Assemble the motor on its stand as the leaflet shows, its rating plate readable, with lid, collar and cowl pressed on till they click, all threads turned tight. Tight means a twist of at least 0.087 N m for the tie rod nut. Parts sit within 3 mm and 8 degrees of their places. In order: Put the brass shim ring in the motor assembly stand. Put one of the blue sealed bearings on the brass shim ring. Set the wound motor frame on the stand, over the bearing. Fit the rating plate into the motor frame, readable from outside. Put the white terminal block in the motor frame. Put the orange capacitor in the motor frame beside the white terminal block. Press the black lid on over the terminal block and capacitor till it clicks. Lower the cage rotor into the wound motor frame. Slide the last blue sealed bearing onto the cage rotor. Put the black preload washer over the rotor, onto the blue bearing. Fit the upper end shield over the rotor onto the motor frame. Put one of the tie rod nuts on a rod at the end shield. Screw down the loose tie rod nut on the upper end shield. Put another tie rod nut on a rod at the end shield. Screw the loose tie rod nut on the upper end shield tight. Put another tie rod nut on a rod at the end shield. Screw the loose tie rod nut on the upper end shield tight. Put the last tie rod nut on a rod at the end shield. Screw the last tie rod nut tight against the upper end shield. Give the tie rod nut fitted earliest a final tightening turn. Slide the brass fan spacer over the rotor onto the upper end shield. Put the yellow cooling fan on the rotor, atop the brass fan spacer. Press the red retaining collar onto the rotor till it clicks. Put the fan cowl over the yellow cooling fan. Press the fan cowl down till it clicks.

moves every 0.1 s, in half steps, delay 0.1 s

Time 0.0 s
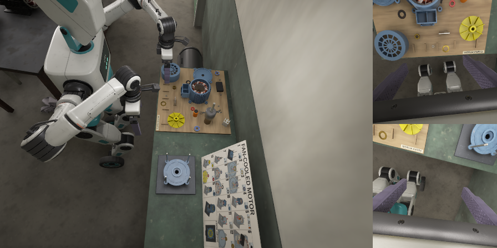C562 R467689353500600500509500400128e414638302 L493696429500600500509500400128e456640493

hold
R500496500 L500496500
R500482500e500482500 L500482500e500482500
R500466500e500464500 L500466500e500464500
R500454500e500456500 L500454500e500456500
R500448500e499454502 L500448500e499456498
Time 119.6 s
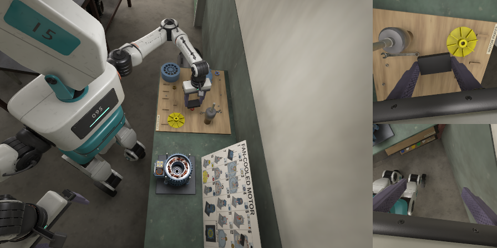C562 R430668252500600500449500414128e358616242 L529720395501600500402501482071e497659463

L432466381500574502500
L436466381500572502500e572480393
L439466379500572502500e565470382
L443466378498572502500
L447466376498572502500
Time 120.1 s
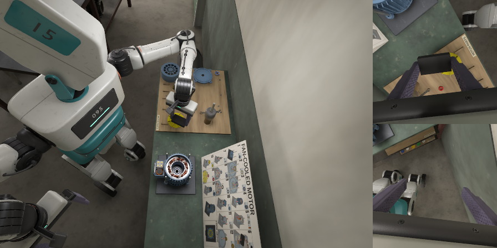C562 R431668252500600500449500414128e358616242 L511710362501600501414500550071e517653436

L449470374498572502500
L451480372498572500500
L455488372498570500500e498486365
L463506381498564500500
L469524396498556500500
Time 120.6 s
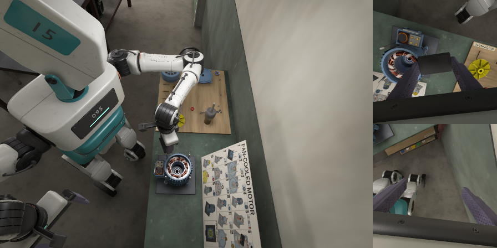C562 R431668252500600500449500414128e358616242 L497703328500600501466499594071e523648397

L479542426498540500500
L491550455496524500500
L499544480496510500500
L500530494498502500500
L500516500
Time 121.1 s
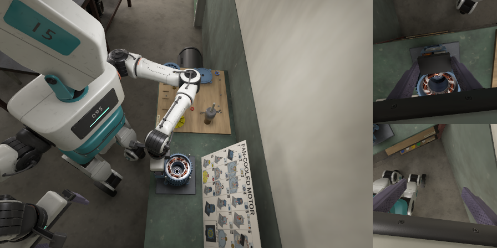C562 R431668252500600500449500414128e358616242 L492713310500600500499500600071e519654379

hold
hold
hold
hold
L502506500500500502500
L502512500500502504500
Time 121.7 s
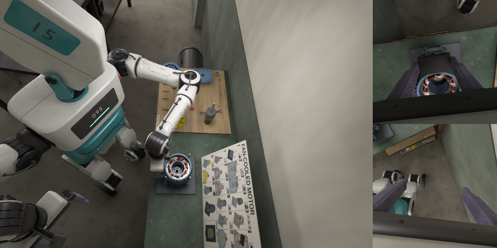C562 R431668252500600500449500414128e358616242 L492715310500600500499500600071e519655379

L502518500502502504500
L502524500502500504500
L500524500
L500520500
L500518500
